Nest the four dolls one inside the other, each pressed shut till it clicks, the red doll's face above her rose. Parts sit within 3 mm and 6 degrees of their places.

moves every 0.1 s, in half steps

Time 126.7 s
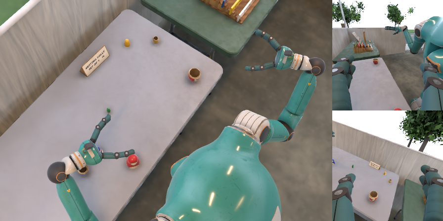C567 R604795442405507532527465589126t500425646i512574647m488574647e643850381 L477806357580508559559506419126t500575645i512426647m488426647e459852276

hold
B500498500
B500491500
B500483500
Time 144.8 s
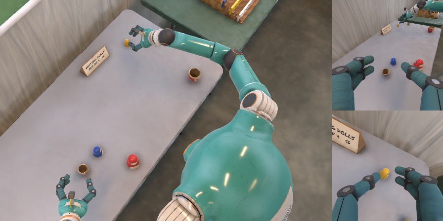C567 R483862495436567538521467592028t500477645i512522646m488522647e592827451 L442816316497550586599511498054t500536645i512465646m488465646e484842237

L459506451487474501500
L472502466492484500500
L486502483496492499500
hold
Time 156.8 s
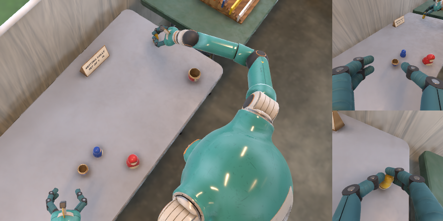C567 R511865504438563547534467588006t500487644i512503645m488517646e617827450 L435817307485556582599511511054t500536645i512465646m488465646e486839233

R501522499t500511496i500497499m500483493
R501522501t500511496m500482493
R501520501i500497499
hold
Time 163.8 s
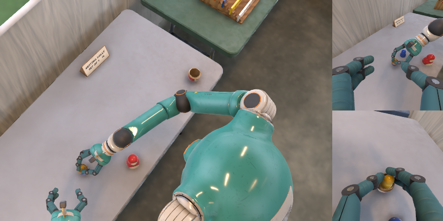C567 R439864340430563465437470571010t500485644i512505645m488519646e539837406 L435817308485556582599511511054t500536645i512465646m488465646e486839233

R500498500t500495500i500505500m500503499
R500490500t500485501i500522501m500512500
R501478501t500481501i500522501m500512501
R503466503t500488501i500517501m500507501
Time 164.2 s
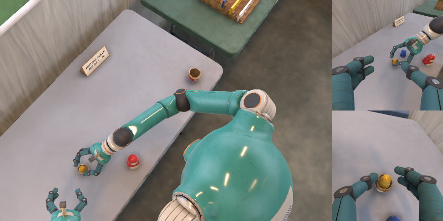C567 R439861341431563466437470571040t500469645i512524647m488529646e538836407 L435817308485556582599511511054t500536645i512465646m488465646e486839233

R506450506t500497500m500501500e494486509
R510440510t500502500m500499500
R521450527499504496500
R534468545496508493500
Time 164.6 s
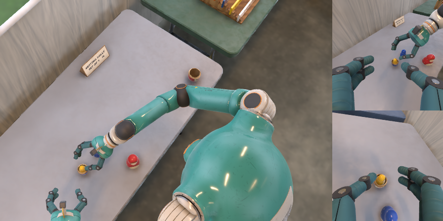C567 R443850345431564467438471573042t500469645i512528647m488529646e538832411 L435817308485556582599511510054t500536645i512465646m488465646e486839233

R544494558494510492500
R551516565496512490500
R551530565496512490500e552528541
R547536561496510490500e552528535
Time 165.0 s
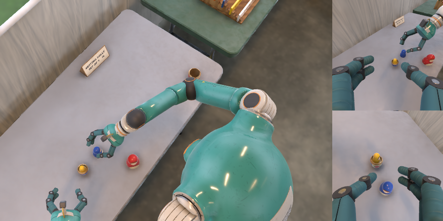C567 R453854359433568470443478579042t500470645i512528647m488529646e547836420 L435817308485556582599511510054t500536645i512465646m488465646e486839233

R536534547496508493500
R521526530497506494500
R510516516
hold
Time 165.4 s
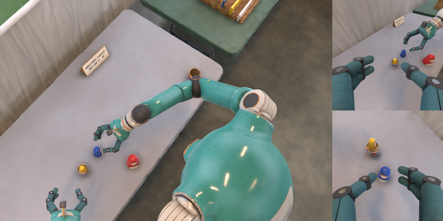C567 R458859365434569471445482581042t500470645i512528647m488529646e554839425 L435817308485556582599511511054t500536645i512465646m488465646e486839233

hold
hold
R490518493
R480534486
R477540486
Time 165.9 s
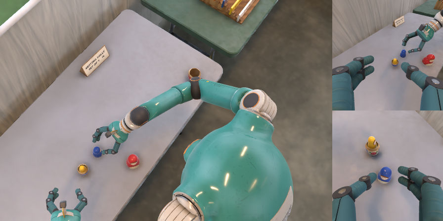C567 R456862363434570471445482581042t500470645i512528647m488529646e553840423 L435817308485556582599511511054t500536645i512465646m488465646e486839233

R479534490
R484526493
R490516496
R496508499
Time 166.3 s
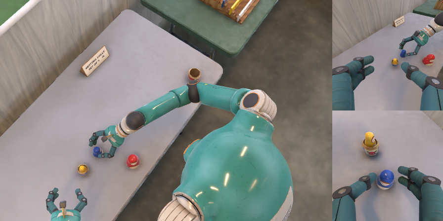C567 R452868362434570471445482581042t500470645i512528647m488529646e552842420 L435817308485556582599511511054t500536645i512465646m488465646e486839233

hold
hold
hold
R504500499
R506500497
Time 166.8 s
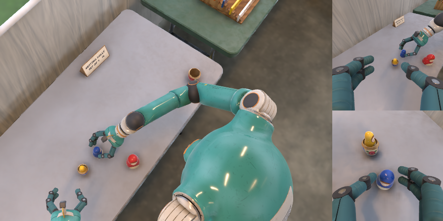C567 R452868362434570471445482581042t500470645i512528647m488529646e552842420 L435817308485556582599511511054t500536645i512465646m488465646e486839233

hold
R501500499
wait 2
Rt500504500i500496500m500496500
Ri500495500
